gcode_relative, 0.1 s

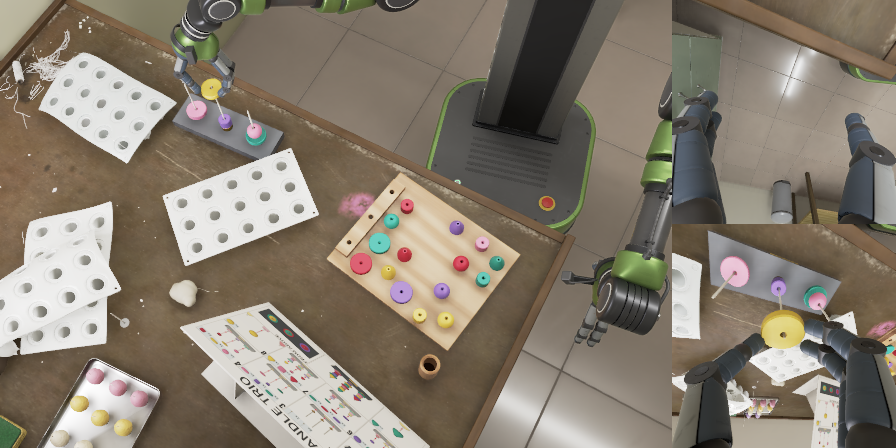R 411 -671 187, 20 10 -97, -23 97 5, 38, tips 0 -29 146, 12 28 147, -12 24 146. L 627 163 94, 0 0 -100, -100 0 0, 126, tips 0 75 145, 12 -74 147, -12 -74 147. Camera 1074 -136 1357, -35 -16 -92, -28 96 -6

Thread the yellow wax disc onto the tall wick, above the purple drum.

T1 G91 G1 X-0.2 Y-0.2 Z-17.2 A0.4 B-1.6 C0.0 S22.9
